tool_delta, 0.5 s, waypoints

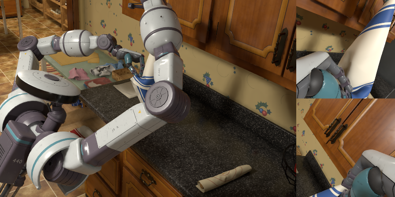R 103 459 1496, 23 94 25, 32 -32 89, 0, tips 20 49 154, 30 64 155, 6 59 153. L -7 702 1538, 24 56 -79, -96 5 -26, 0, tips 21 -52 152, 32 -67 155, 7 -54 151. Base. Camera 1957, 3 47 88, 100 -6 0

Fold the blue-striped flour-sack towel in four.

R500500500t505536484i498475488m501492496 L499500501500500500533t500521501i498483500m498472503 B500500500
